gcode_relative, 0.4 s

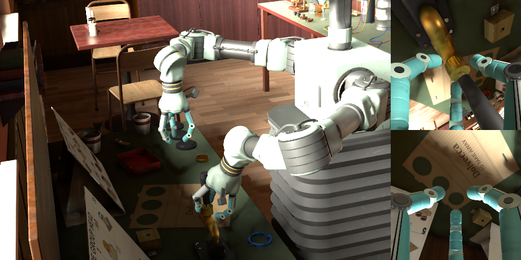R 471 -181 226, 0 -1 -100, 0 100 -1, 36, tips 0 -26 146, 23 13 147, -23 13 147. L 450 105 128, 32 -37 -87, 94 23 24, 46, tips 0 31 146, 27 -15 147, -27 -15 147. Base. Camera 791 1542 952, -20 -91 -37, -97 24 -7

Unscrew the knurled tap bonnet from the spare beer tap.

T1 G91 G1 X0.3 Y-0.4 Z-0.3 A0.0 B0.0 C0.0 S36.3
T2 G91 G1 X3.6 Y0.9 Z1.4 A-0.2 B-0.4 C-25.0 S45.9
